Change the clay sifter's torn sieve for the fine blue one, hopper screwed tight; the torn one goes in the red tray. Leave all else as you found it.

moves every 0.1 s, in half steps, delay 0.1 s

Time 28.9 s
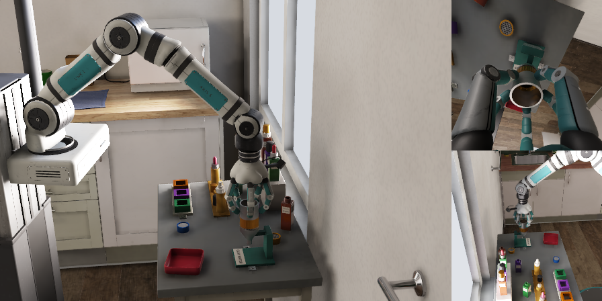C522 R512697633499600500435500424053t500465647i532490647m520528647r479528647l467489647e431577653

Rt500501500i499500500m499499500r503495500l503501500
R496498499500500500500t500505498i492503497m495493497r505494497l508502497
Rt500513494i481507491m488484491r511485491l519506491
Rt500521490i471510484m482476484r517477485l528509484
R498498499500490500500t500522489i469510482m481475483r517476484l529510483
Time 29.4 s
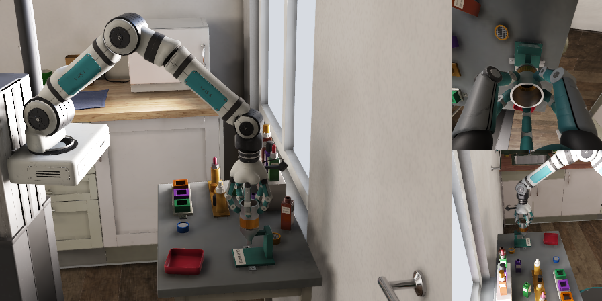C522 R512698634499600500432500427047t500468646i530490647m519525647r482525646l470490646e431576653

R498496499500452500500t500521490i470510483
R498496499500414500500
R498496499502396499500
R498496499502392499500
R498496499502392499500
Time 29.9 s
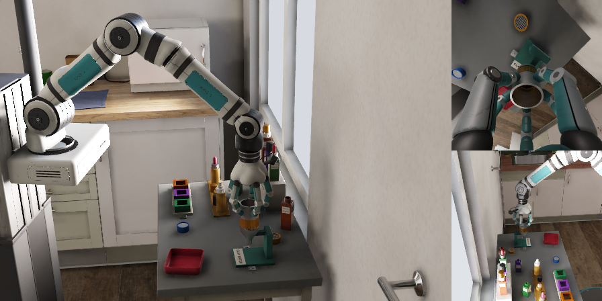C522 R512698633499600500498500400047t500468646i530490646m519525646r481525646l470490646e431577653

R496496501499392498500
R498496501499392498500
R498498499500394500500
R498498499501394502500
R498498499502392499500
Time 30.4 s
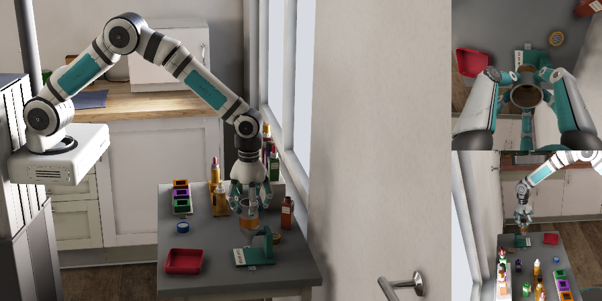C522 R512697633500600500583500443047t500468646i530490646m519525646r482525646l470490646e430576653

R498498501502392499500
R496496499500394500500
R498496501500394500500
R498498501500392500500
R496498499500392500500
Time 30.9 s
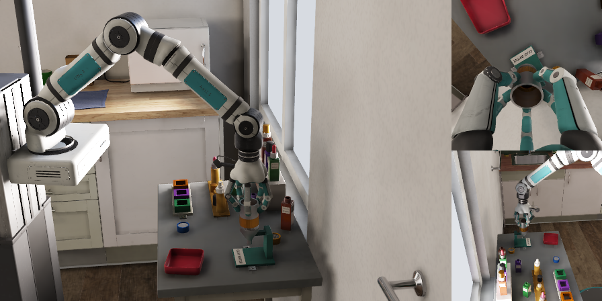C522 R512697634500600500592500538047t500468646i530490646m519525646r482525646l470490646e430576653

R496498499500394500500
R498498499500394500500
R498498499500392500500
R498496499501392502500
R496496499501394502500
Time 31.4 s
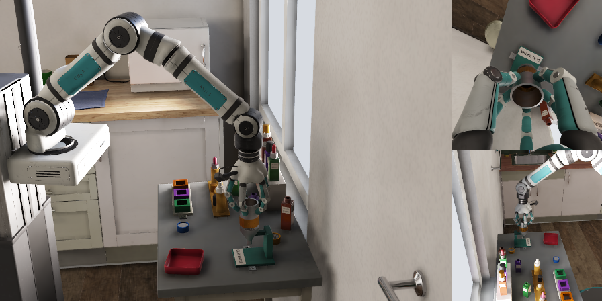C522 R512697634500600500518500598047t500468646i530490646m519525646r481525646l470490646e430576653

R496498499500394500500
R496498499502392499500
R498498499500392500500
R498498499500394500500
R496496499500398500500
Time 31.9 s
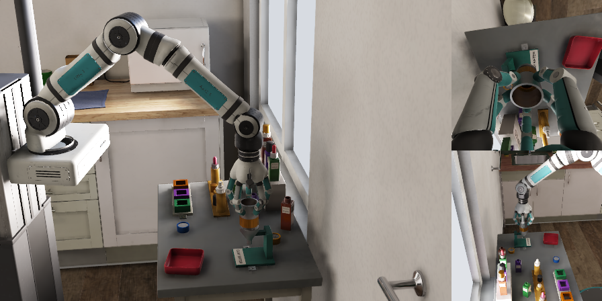C522 R512697634500600500428500569047t500468646i530490646m519525646r481525646l470490646e430576653

R498494499500432500500
R498492499500474500500
R498492499
R498494499500500500500
hold
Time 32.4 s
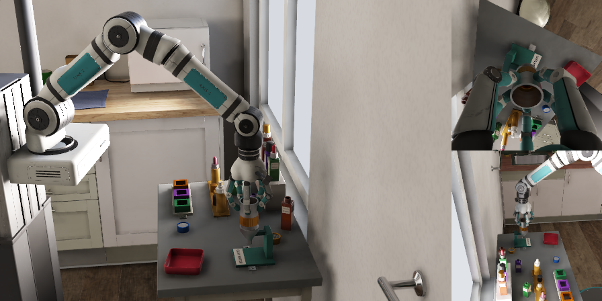C522 R512696633500600500410500544047t500468646i530490646m519525646r481525646l470490646e430576653

hold
R498488501
R498476501
R498462501
R495456503
R489466520
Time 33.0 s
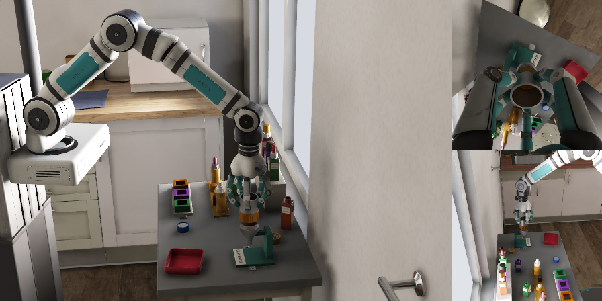C522 R512690634500600500410500545047t500468646i530490646m519525646r481525646l470490646e427573654

R480486540
R473508563
R466526577
R464542582
R464554578
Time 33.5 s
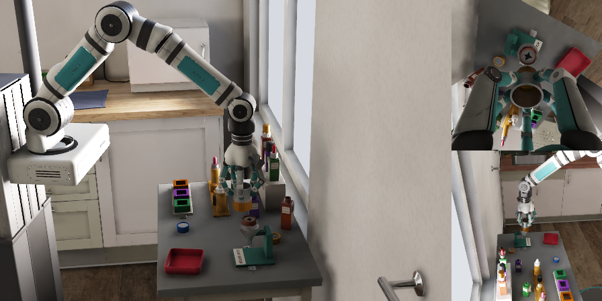C522 R506691649500600500410500545047t500468646i530490646m519525646r481525646l470490646e424569661

R467564571
R469572564
R475578554
R480580542
R486574526
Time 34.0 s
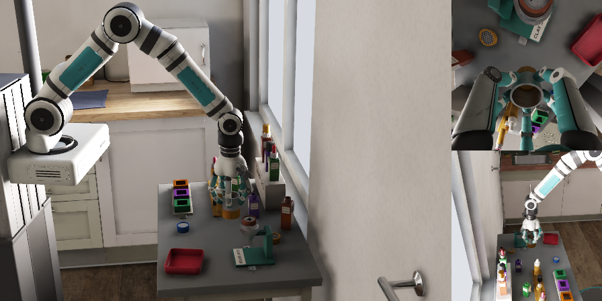C522 R498711666499600500411500545047t500468646i530490646m519525646r481525646l470490646e430574668

R489560513
R493540504
R496524501i471510484m481476484r518477485l528509485
hold
R498502499
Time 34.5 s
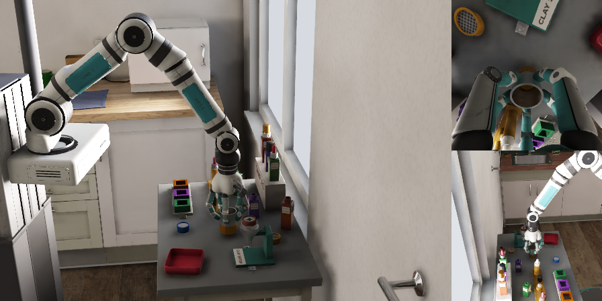C522 R497723669499600500410500545047t500468646i530490646m519525646r482525646l470490646e435580669

hold
hold
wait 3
R498500499
R498504499
R498508499
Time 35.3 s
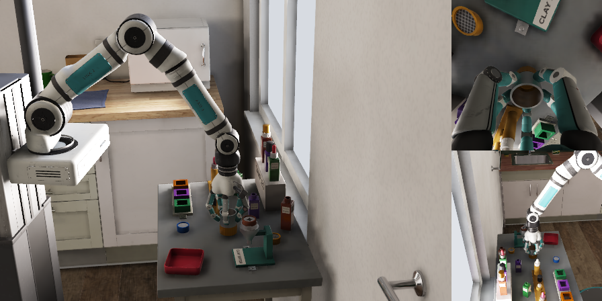C522 R497724669499600500411500545047t500468646i530490646m519525646r482526646l470490646e435580669

R499508498
R499508498
R498508499
R498510499
R498510499
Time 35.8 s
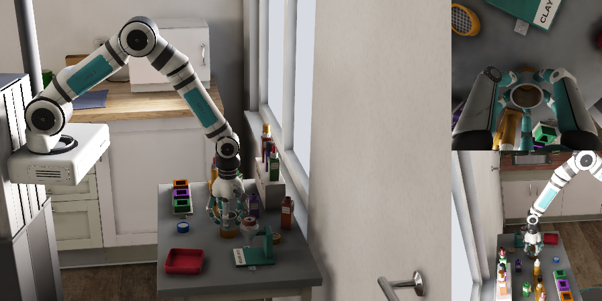C522 R497727669500600500410500545047t500469646i530490646m519525646r482526646l470490646e437582669

R498498499
hold
hold
hold
hold
hold
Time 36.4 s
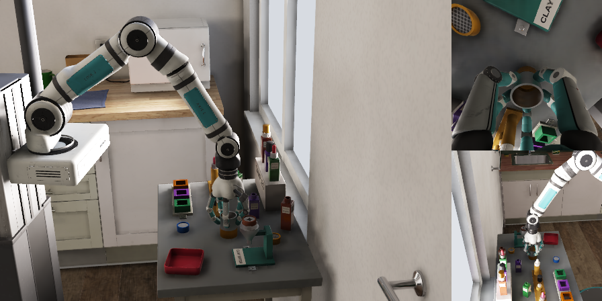C522 R497726669500600500411500545047t500469646i530490646m519525646r482526646l470490646e437582669

R498496499t500514494i480507491m487483491r512484491l519506491
Rt500503499i495502499m497496499r503496499l505502499
R498496499t500499500i501500500m500501500r500500501l499500500
Rr500500499
Rt500500499i500500499m500500499r500500499
Rt500499499i500500499m500500499r500500499l500500499
Rt500497500i503499500m502502500r498502500l497499500
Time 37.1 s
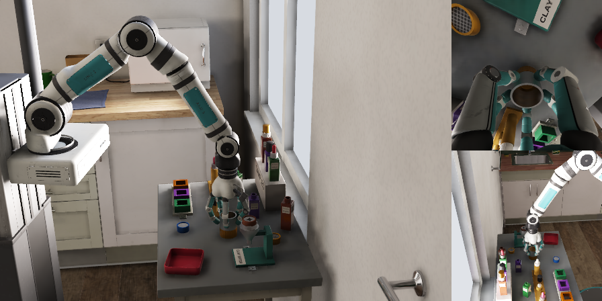C522 R497726669500600500410500545052t500466646i532490646m521527647r480528647l468490647e436581669

Rt500494501i506498500m504505500r496505500l494498500
Rm503505500
Rt500497500i503499500m501503500r498503500
R498492499
R498482499
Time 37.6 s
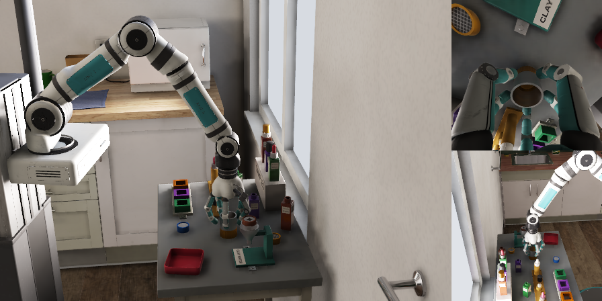C522 R497726669500600500410500545063t500460646i538488647m523532647r477532647l462488647e436581669

R498468499
R499454498t500499500
R500446492t500503500i496501500m498497500r502497500l504501500
R504440482i495501500m497496500r503496500l505501500
R511440464t500504500i495501500m497496500r503496500l505501500
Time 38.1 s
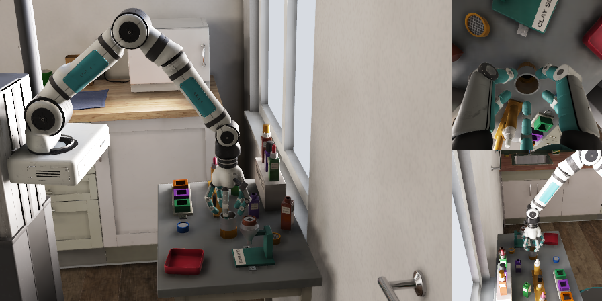C522 R497714668500600500411500545058t500462646i535489647m522530647r478530647l465488647e430574668

R522440441500502500500t500499501i499500500m499499500r500499500l501500500
R530444424t500506499i492503497m495493497r505493497l509503497
R533452415500502500500t500501500i499501500m500499500r501499500l501501500
R533462413500502500500t500502499i497501499m498497499r502498499l503501499
R533470415500502500500t500500501i503499501m502502501r498502501l497499501
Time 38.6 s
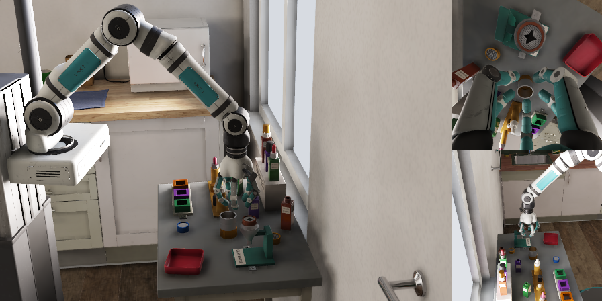C522 R505701649500600500411500546049t500466646i530490646m519526646r481526646l470490646e428573660

R530478424500502500500m501502501
R525488436500502500500
R517498454
R509506473499502498500
R503506487
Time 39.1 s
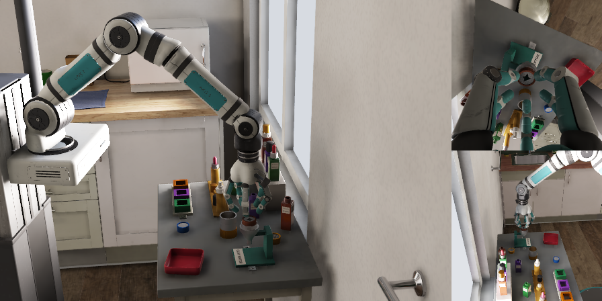C522 R512699634500600501412499548051t500466647i532489646m520527647r480527646l468489646e431577653

hold
hold
Rt500501500
R498508501t500502500i498501501m499498500r502498501l502501501
R497518503t500504499i496501499m497495499r503497499l504502499
R496526501t500501500i499500500m499499500r501500500l501500500
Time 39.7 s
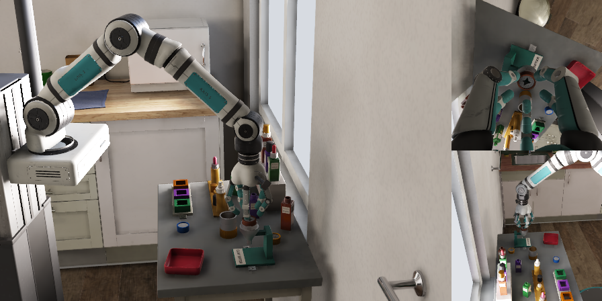C522 R512700633500600501412500548049t500468647i532490647m519526647r481527647l469490647e432578653

R498528501i499500500r500499500
R498522499
R498514499t500502500m499499500r500499500l501500500
R498506499t500505500i496501500m497496500r503497500l504502500
R498502499t500505500i496502500r503497500
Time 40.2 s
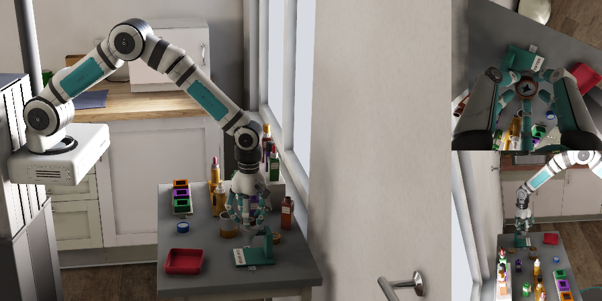C522 R512706634500600501412500548045t500470647i530490646m518525646r481525646l470490646e434580652

Rt500505500i496502500m497496500r503496500l504502500
Rt500505500i496502500m497496500r503496500l504501500
Rt500501500i495501500m500499500r501498500l504501500
Rt500500499i495501500r500500499l500499500
Rt500505498i496501498m496495498r504495498l505501498
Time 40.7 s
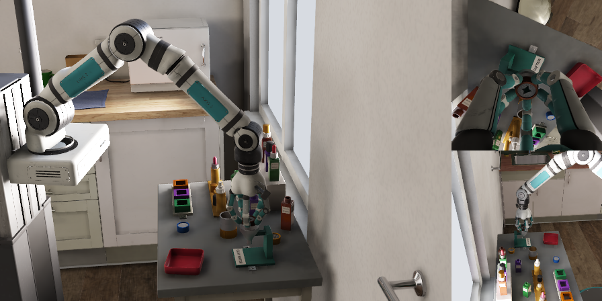C522 R512707634500600501412500548038t500474647i524492647m516522647r484522647l474492647e434580652

Rt500511495i490503494m492489494r508489494l511504494
R498496501t500512495i488504493m491488493r509488493l513505493
R498486501l513504494
R496476499
R485474498497504490500m491488493
R470478495494506479500t500511495i488504494r509488494l513504494
